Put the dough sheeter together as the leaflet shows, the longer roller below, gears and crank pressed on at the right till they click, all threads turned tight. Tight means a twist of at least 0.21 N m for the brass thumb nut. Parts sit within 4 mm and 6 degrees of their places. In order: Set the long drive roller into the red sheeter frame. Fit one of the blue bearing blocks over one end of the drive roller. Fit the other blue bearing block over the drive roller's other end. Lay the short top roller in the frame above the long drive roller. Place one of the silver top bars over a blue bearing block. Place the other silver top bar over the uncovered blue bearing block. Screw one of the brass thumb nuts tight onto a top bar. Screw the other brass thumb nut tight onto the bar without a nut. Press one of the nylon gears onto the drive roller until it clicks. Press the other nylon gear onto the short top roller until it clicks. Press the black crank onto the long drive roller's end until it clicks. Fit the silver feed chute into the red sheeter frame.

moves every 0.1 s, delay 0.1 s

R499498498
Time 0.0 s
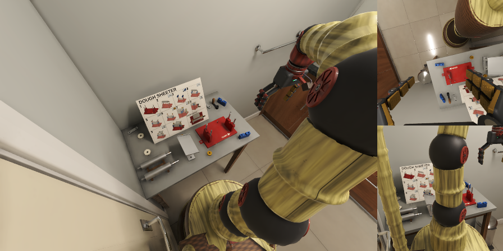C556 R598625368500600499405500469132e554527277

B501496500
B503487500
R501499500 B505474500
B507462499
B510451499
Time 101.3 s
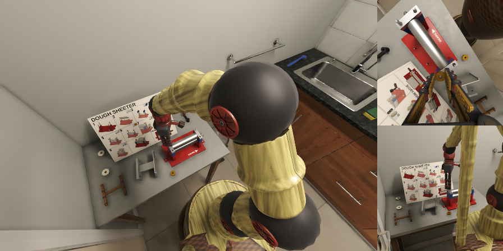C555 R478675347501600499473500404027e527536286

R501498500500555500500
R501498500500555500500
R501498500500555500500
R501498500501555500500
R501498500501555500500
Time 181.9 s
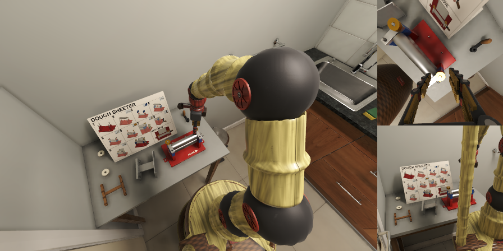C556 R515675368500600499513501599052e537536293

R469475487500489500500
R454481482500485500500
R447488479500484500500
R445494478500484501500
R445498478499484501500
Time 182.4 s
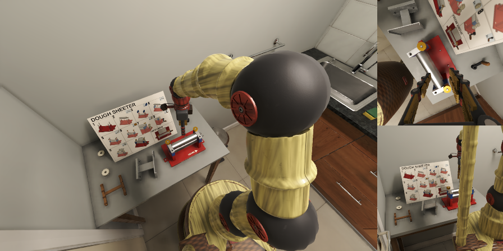C555 R495666361501600500492500600052e534533286

R446501478499484501500
R446503478499484501500
R446504478500484502500
R447505478499484502500
R447505478499484501500
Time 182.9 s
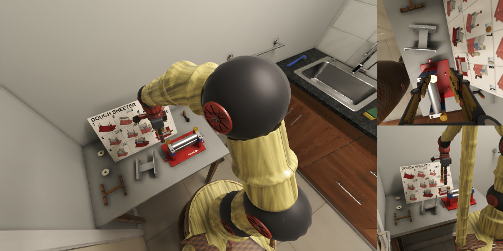C555 R464667349501600500461501592052e522536287

R447507478499484501500
R446508478500484502500
R446509479500484502500
R447510479500484501500
R447511478500484501500
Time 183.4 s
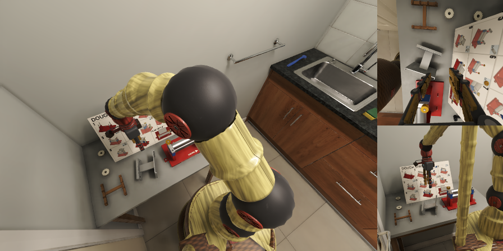C555 R440671339501600500439501579052e510540289

R447512479500484502500
R447513479499484502500
R449516479499484501500
R449518479500484501500
R450521480500484501500
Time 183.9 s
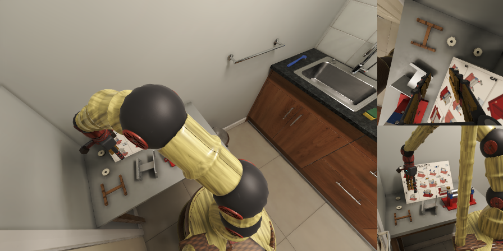C555 R413679328502600500419502559052e492549290

R451524481500484502500
R456530483500484502500
R463536485500484502500
R474536489500487501500
R485530493500492501500
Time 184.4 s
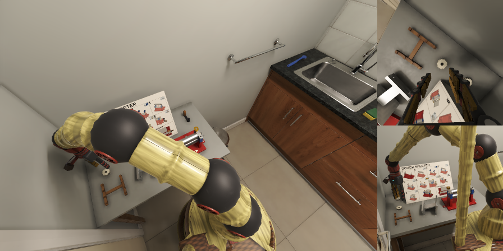C555 R390696319502600500405502532052e471566289

R494518497500496502500
hold
hold
hold
R501499499500500500500
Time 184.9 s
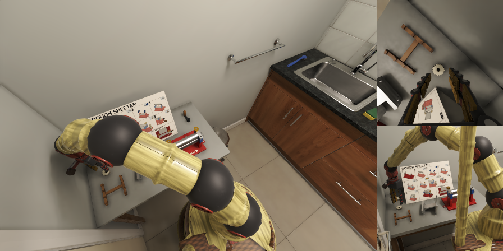C555 R388701319500600500404500529052e469569290

hold
hold
hold
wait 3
R501498500
hold
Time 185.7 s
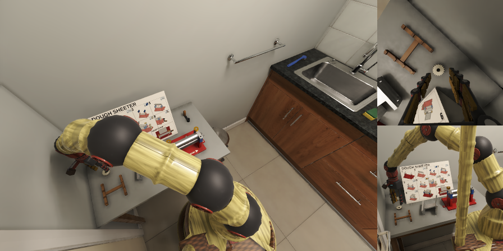C555 R388701319500600500404500529052e469569290

R502497500
hold
hold
R503507496500499500500
R504516494500498500500
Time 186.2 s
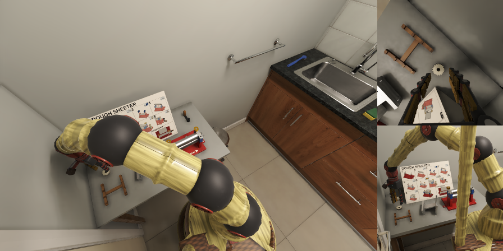C555 R388701319500600500404500529052e469569290

R505522494500498500500
R502520497
R502514499
R502508499
hold
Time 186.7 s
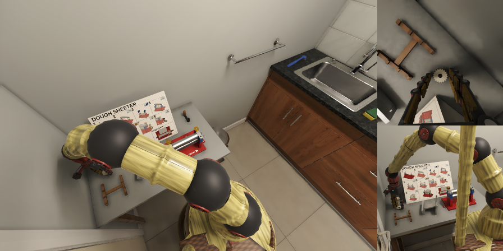C555 R389711317501600500404501527052e466574290

R502499499
hold
hold
R501498500500500500460
R501498499500500500460
R501498499500500501460
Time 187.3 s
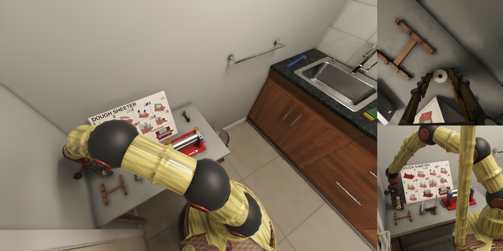C555 R389711317500600500404500527052e466574290

hold
hold
R501498500500500500460
R501498500500500500460
R501498500500500500462
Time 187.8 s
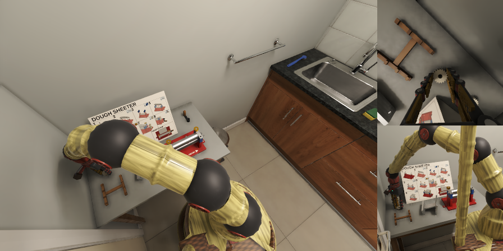C555 R389711317500600500404500527038e466574290

hold
hold
R502497499
R506489502500500501500
R512479506499501503500
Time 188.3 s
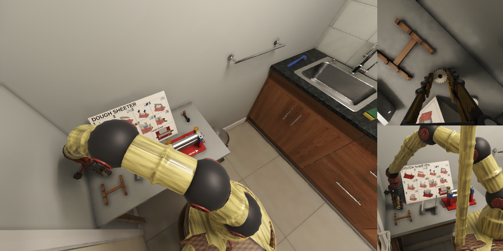C555 R390710317500600500404500527037e467573290

R523470515496504507500
R534467523494506510500
R541468530492506511500
R543471532492506510500
R542475532492506510500
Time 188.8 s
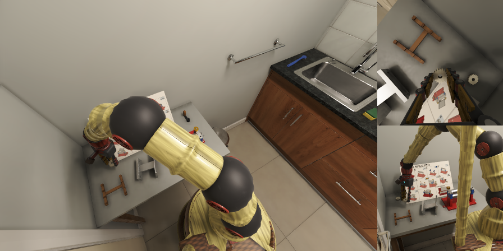C555 R403697328484598491407488535037e482560295

R543477531492506510500
R545478531492506510500
R546478531491506510500
R547480531491506510500
R548482531491506509500
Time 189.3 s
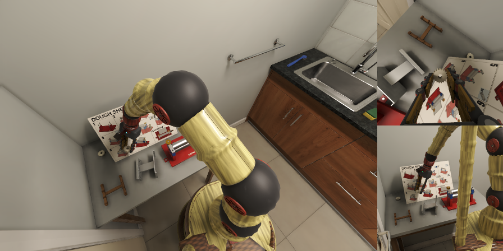C556 R425686344465591480415478548037e503551302

R549484531491506509500
R549485530490505509500
R550487529490505509500
R550488529490505509500
R551490527490505509500
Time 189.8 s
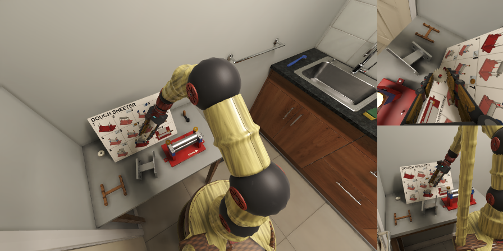C556 R449679360447579470425473560037e519551311

R553492526489504509500
R554494525489504509500
R554496525489504508500
R554499523489504508500
R555501521488503508500
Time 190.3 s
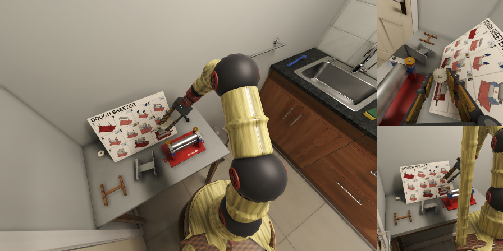C556 R475675373432563461435474571037e533556325

R556503520488503509500
R556505519488503509500
R556508516488503508500
R556511513488502508500
R556514510488502508500
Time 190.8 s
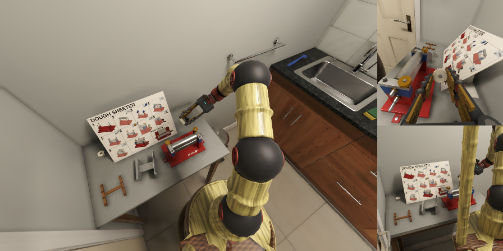C556 R506678384420540455444480581037e554574343

R555517508487502508500
R554520503487501508500
R552523498487501508500
R545527488486501508500
R536529477485500509500
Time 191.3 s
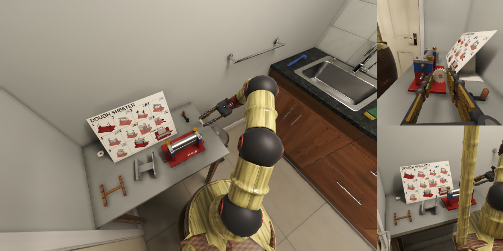C556 R530687386415519452449489585037e569592352

R518526467486500508500
R501520463489499507500
R490512471494499503500
R490505484497499501500
R494500495
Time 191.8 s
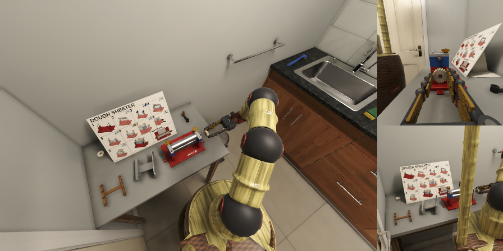C556 R535698373413500451451499587037e578608355

hold
hold
hold
hold
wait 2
R498499498
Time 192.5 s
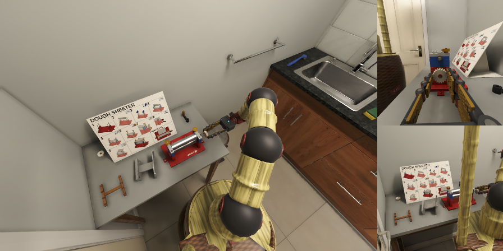C556 R535698372413499450450500587037e577608355

R497499498
hold
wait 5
R499497498
R498496497501500499500
R496495495501500498500
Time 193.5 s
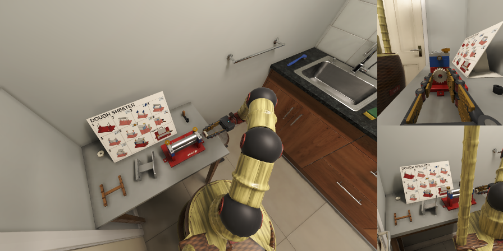C556 R534698372413499450450500587037e577608355

R495496495
R495497495
R495499496
R494499496
R494499496
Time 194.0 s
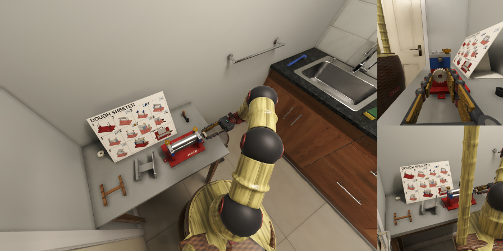C556 R532697370413501450450500587037e576605354

R494498496
R494498496
R494498496
R494498495
R494498495
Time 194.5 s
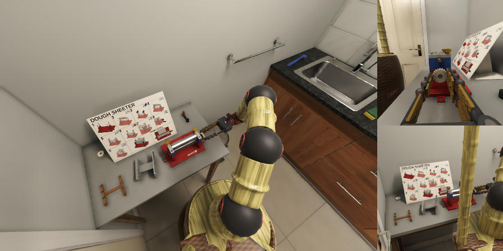C556 R529697369413501450450500587037e574604354

R494499496
R494499496
R494499496
R494498495
R494499495
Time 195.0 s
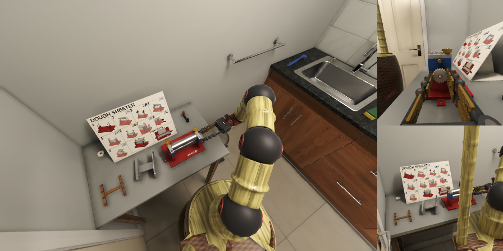C556 R526697367413501450450500587037e573603354

R494499495
R494499496
R494499496
R500499499500500500500
R500499499
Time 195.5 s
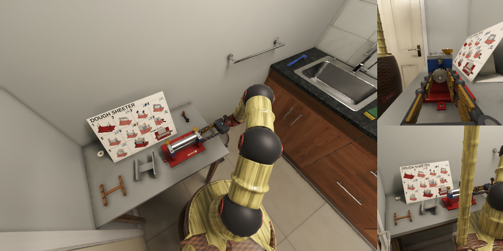C556 R524697366413501450450500587037e571603354

hold
hold
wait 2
R503499501
R505499502501499499500
hold
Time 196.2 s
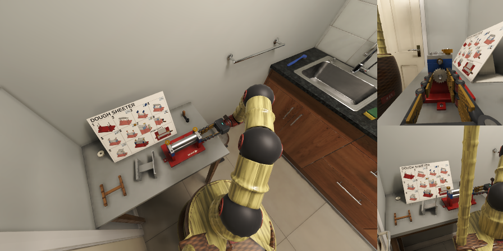C556 R525697366413500450450500587037e572603354

hold
R500498499500500500500
hold
hold
hold
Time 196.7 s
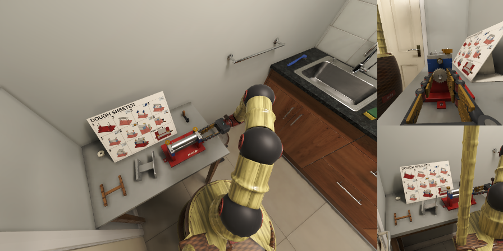C556 R525697367413501450450500587037e572603354

R499498498
hold
hold
hold
R499498499500500500515
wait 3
